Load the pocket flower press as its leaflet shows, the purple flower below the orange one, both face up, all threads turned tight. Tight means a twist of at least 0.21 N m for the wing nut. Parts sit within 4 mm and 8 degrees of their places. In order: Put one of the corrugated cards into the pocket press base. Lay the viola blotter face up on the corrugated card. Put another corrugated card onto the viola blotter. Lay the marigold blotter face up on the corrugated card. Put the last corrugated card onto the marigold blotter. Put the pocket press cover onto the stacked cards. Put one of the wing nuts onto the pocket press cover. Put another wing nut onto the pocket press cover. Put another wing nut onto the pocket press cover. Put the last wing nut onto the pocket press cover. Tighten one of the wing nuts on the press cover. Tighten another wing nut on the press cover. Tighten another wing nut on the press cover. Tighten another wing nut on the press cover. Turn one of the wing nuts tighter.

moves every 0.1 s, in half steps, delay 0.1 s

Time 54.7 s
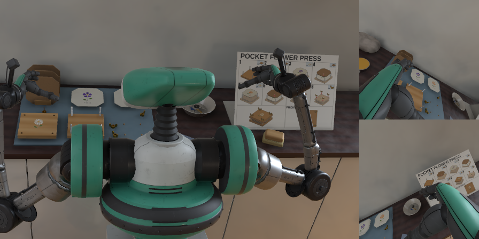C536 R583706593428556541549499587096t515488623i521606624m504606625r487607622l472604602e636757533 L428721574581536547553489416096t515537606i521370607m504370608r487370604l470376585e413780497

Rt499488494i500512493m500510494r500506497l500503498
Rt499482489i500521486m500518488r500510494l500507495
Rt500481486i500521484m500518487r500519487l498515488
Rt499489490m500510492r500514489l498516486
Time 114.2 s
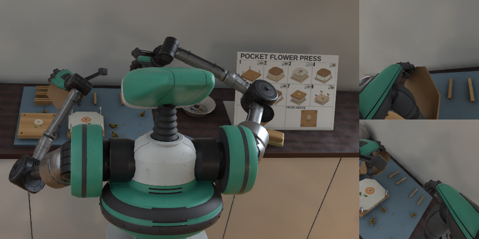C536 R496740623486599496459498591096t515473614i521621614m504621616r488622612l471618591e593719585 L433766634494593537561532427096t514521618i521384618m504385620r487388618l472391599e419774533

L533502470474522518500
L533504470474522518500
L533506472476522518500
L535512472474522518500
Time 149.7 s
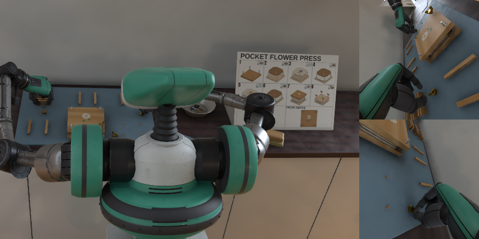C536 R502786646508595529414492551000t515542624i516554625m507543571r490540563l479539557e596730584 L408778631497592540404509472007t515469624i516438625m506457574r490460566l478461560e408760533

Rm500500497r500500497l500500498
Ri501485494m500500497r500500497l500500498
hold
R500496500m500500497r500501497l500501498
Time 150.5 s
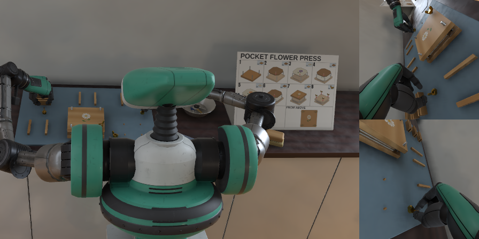C536 R501781646507595529414491550000t515542624i516554625m507544564r490541557l479541552e595728585 L408778631497592540404509472007t515469624i516438625m506457574r490460566l478461560e408760533

R429468480488502505500
R417470477486502506500r500502499e438488514
R412472474485500508500e432488513
R412470474487500509500e431492508
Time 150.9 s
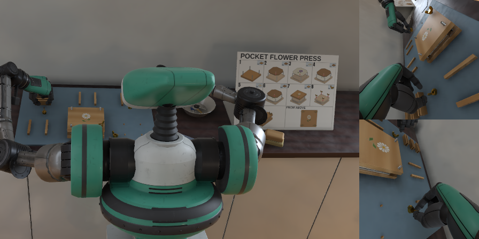C536 R488776642504598522415492551000t515542624i516554625m507545563r490542556l478542551e585727587 L408778631497592540404509472007t515469624i516438625m506457574r490460566l478461560e408760533

R416472475487500509500e432496504
R421474476487500509500e435496501
R438480483490500508500
R456486488495500505500
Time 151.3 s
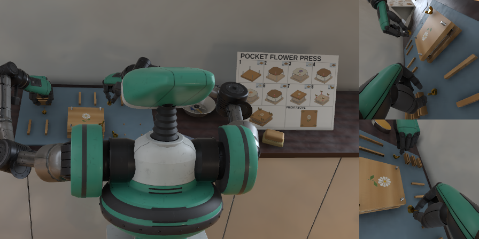C536 R467769636497599510415492552000t515542624i516554625m507545563r490543556l478542551e568725588 L408778631497592540404509472007t515469624i516438625m506457574r490460566l478461560e408760533

R479494492
R495496496
hold
hold
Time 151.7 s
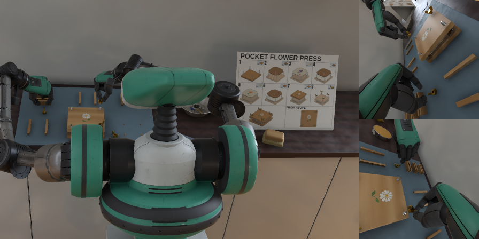C536 R463768634496600509415492552000t515542624i516554625m507545563r490543556l478542551e566725588 L408778631497592540404509472007t515469624i516438625m506457574r490460566l478461560e408760533

hold
hold
R500506500
R502514501501500498500
R502518501
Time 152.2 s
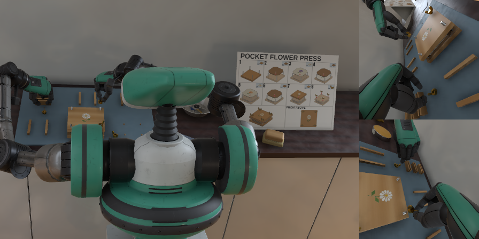C536 R463769635496600509415492552000t515542624i516554625m507545563r490543556l478542551e566726588 L408778631497592540404509472007t515469624i516438625m506457574r490460566l478461560e408760533

R501516502502498499500
R500510500
R500506500
R500504500
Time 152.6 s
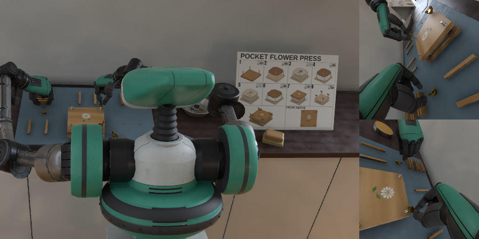C536 R463772635496599510415492551000t515542624i516554625m507545563r490543556l478542551e565727588 L408778631497592540404509472007t515469624i516438625m506457574r490460566l478461560e408760533

R500504500
R501504498
R499502496
R500500494
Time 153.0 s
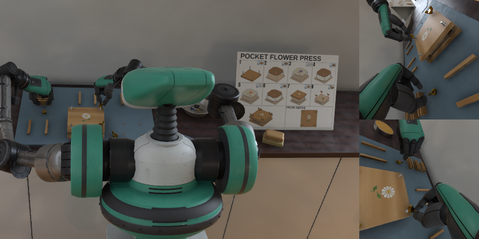C536 R463773635496599510415492551000t515542624i516554625m507545563r490543556l478542551e565728588 L408778631497592540404509472007t515469624i516438625m506457574r490460566l478461560e408760533

R500500494502500499500
R499500496512500493500
R498500493524500490500
R496498493530500488500
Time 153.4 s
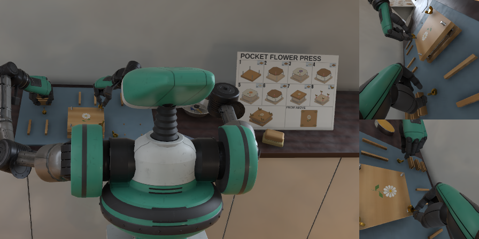C536 R463773634500599516414492551000t515542624i516554625m507545563r490543556l478542551e565727588 L408778631497592540404509472007t515469624i516438625m506457574r490460566l478461560e408760533

R496500493528500487500t504514495e488476499
R497500495517500492500
R501500498507500498500
hold
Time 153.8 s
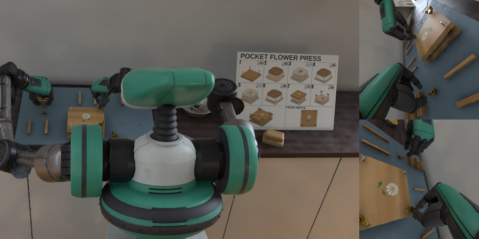C536 R463773633506595532414489549000t515541624i516554625m507545563r490543556l478542551e564723588 L408778631497592540404509472007t515469624i516438625m506457574r490460566l478461560e408760533

hold
Rt502511496i502489496
Rt501504499i501496499
Rt500499500i500501500
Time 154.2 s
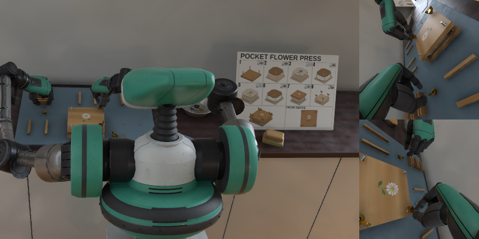C536 R463773633506594532414489549000t515541624i516554625m507545563r490543556l478542551e564723588 L408778631497592540404509472007t515469624i516438625m506457574r490460566l478461560e408760533

Rt500499500
Rt500498500i499502500
Rt500498500i499502500
Rt500494500i499505500m500500502r500499501l500499501
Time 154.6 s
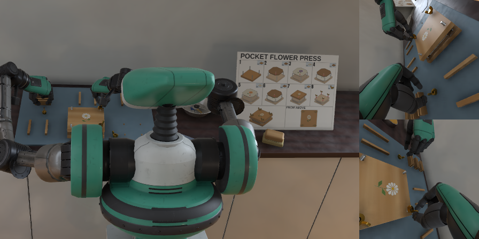C536 R463773633506594532414489549000t515538624i516556625m507545563r490543556l478542551e564723588 L408778631497592540404509472007t515469624i516438625m506457574r490460566l478461560e408760533

Rm500499505r500500503l500499504
Rm500499504r500498505l500499503
Rt500498500i500502500m500498505r500499503l501498503
Rm500498504r500497504l501498503
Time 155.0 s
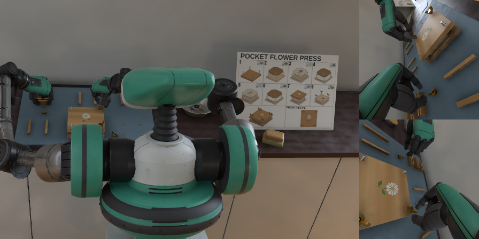C536 R463773633506594532414489549004t515533624i516561625m507543568r490541560l478540555e564723588 L408778631497592540404509472007t515469624i516438625m506457574r490460566l478461560e408760533

Rm499499504r500498504l501499503
hold
Rm500501502r500500502l500500502
hold
R500496500r500501501 L500502500t500497500i500502500
R500486500m500501501r500501501 L499514504500502500500t500496499
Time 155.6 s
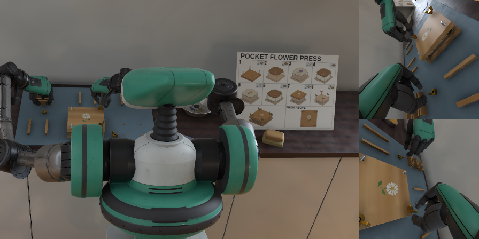C536 R463773633506594532414489549005t515532624i516562625m507543573r490539565l478538559e564723588 L408778631497592540404509472007t515469624i516438625m506457574r490460566l478461560e408760533

R501476498 L500526508500504500500t501491498i501507498m500500498r500500498l501500498
R501470498 L502528509500504500500t500499500i500501500m500499500r500499500l501500500
R500470500 L502524509t500496499i500504499m500500499r500500499l500500499
R500480500 L500520508t499503501i499498501m500500501r500500501l500500501
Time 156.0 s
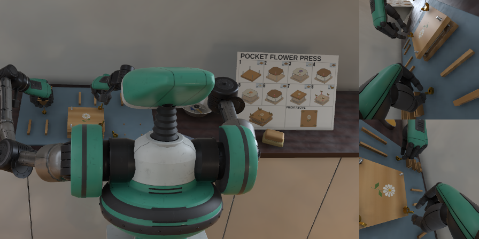C536 R463769633506594532414489549005t515532624i516561625m507543574r490540566l478538559e564721588 L408783632498592540404509475000t516463623i516442624m506456573r490460565l479461559e409761534

L500518508t500499500i500501500
L500512506t500503501i500497501
L499504502
hold
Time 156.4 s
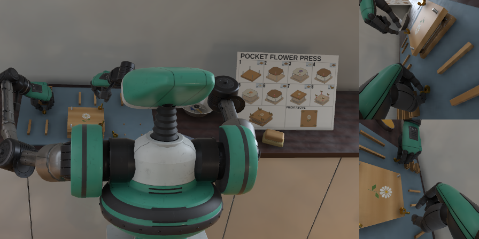C536 R463767633506595532414489549005t515532624i516561625m507543574r490540566l478538559e564720588 L408787634498592540404509475000t515464624i516442625m506456574r490460566l479461560e410761536

Lt500498500i500502500
Lt500495500i500504500
Li500505500
Lt499496500i500505500
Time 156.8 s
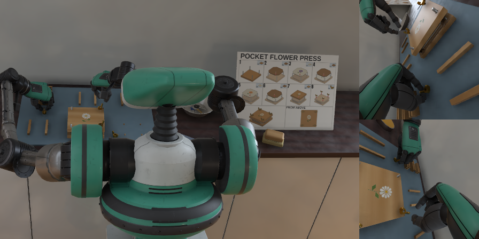C536 R463767633506594532414489549005t515532624i516561625m507543574r490540566l478538559e564720588 L408787634498592540404509475000t515462624i516444626m506456574r490460566l479461560e410761536

Lt500496500i501505500
Lt500499500i500502500
Lt501495498i501506497m500500499r500500499l500500499
Lt501489496i502512495m500500497r500500497l500500497
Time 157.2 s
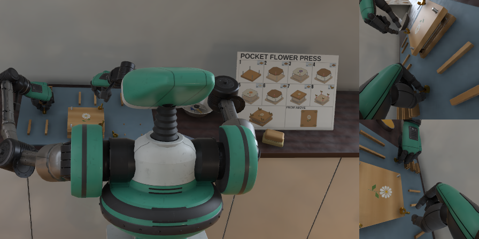C536 R463767633506594532414489549005t515532624i516561625m507543574r490540566l478538559e564720588 L408787634498592540404509475000t515461625i516446626m506456574r490460566l479461560e410761536

Lt502485494i503515494l501500497
Lm500500497r500500497
Lt501485494m500500497r500500497l501499498
Lm500500497l501500498
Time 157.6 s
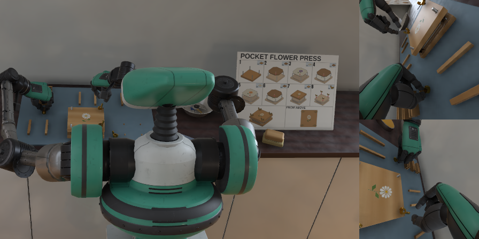C536 R463767633506594532414489549005t515532624i516561625m507543574r490540566l478538559e564720588 L408787634498592540404509475000t515459624i518447626m506456570r490460562l479460556e410761536

Li501515494m500500497r500500497l500500498
Rt500498500i499502500 L500496500t502487495i501515493m500500497l500500498
R504500495501494498500 L501480498m500500497r500499497l500500498
R507502489501486498500 L504464499500498500500
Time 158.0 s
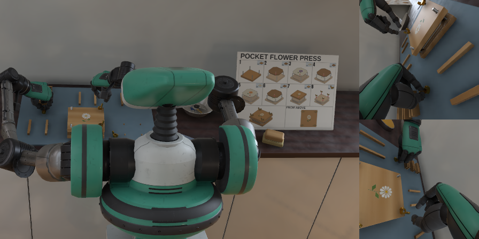C536 R463767633506594532413489549007t515531624i515562625m507544574r490540566l478538559e564720588 L408786634498592540404509475000t515459624i516447625m506456567r490460559l479460554e410761536

R511504484502478501500 L519458497494490498500i503514494m500500497l500499498
R514506481501470502500 L537462494491480495500t503486495r499499498
R517504478502466501500 L548466492489472493500
R517504476502464501500e539504500 L552468493488470492500
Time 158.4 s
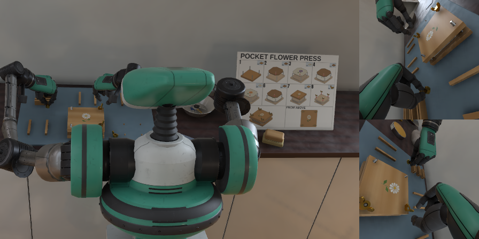C536 R465768630500594534406489532008t515531624i515563625m507544574r490540566l478538559e570722588 L413778633496593535407510465000t515459624i518447625m506456563r490459557l478459552e409760535

R518502474502464501500 L552470493486470492500m500499499r500498499l500499499
R518500474500464500500 L554472492486468492500
R518500474500464500500 L552472491488470491500
R518500474502464501500 L547474494490472491500
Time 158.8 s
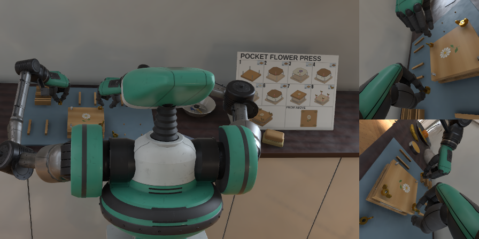C536 R469768624490593535401489502008t515531624i515563625m507544574r490540566l478538559e579724588 L426771631495597523420510441000t515459624i519447625m506455562r490457556l478458551e410762534

R519500474502464501500 L536480495491478494500
R519500474502464501500 L526486497493484496500t504486495
R517502476500464500500 L513492497
R517504476500464500500e515516498 L504496499498498499500
